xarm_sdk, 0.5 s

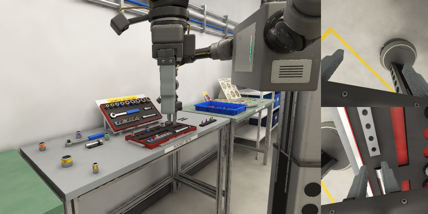R 430 -233 970, 0 1 -100, 79 -61 0, 26. L 411 469 1202, 0 0 -100, 0 -100 0, 110. Base. Camera 395 821 1255, 9 -98 -18, -100 -9 -2
right.set_servo_cartesian([430.5, -233.3, 969.9, -179.8, -0.2, 52.2])
right.set_gripper_position(199)
left.set_servo_cartesian([411.4, 468.7, 1201.8, 180.0, 0.1, 0.0])
left.set_gripper_position(850)
base.move(0.0, 0.0, 0.0)

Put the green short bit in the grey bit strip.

right.set_servo_cartesian([350.1, -331.4, 970.6, -179.6, 0.0, 52.2])
left.set_servo_cartesian([411.3, 469.5, 1201.8, 180.0, 0.1, 0.0])
base.move(0.1, 0.0, 0.0)
